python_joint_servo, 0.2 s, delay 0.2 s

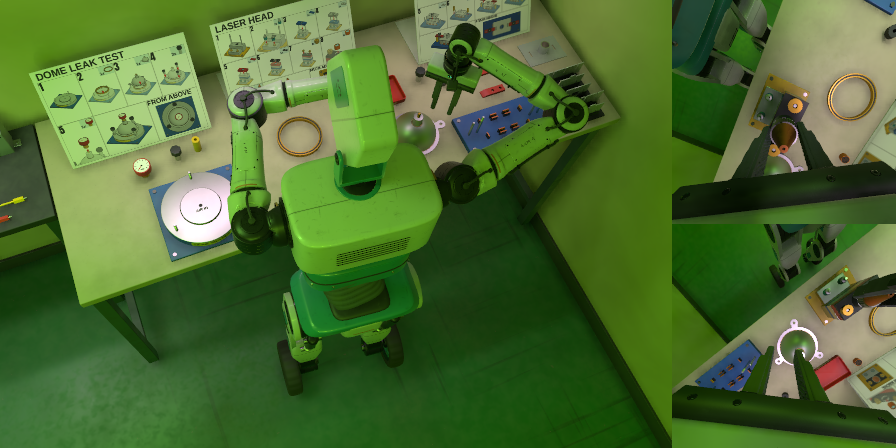R joints 127 76 -101 122 -68 107 89, 329 -333 1112, 0 0 -100, 64 77 0, 35. L joints 93 -7 -83 89 -87 97 -134, 340 -114 1021, -1 0 -100, 78 63 -1, 46. Torso joints 398. Base. Camera -540 285 2506, 39 -16 -91, -28 -96 5
right.servo_j([2.223, 1.319, -1.755, 2.138, -1.188, 1.861, 1.552])
right.gripper.move(0.035)
left.servo_j([1.624, -0.120, -1.440, 1.557, -1.514, 1.694, -2.346])
left.gripper.move(0.046)
torso.move(0.398)
base.move(0.000, 0.000, 0.000)

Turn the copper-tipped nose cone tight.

left.servo_j([1.621, -0.124, -1.434, 1.548, -1.518, 1.704, -2.861])
left.gripper.move(0.061)
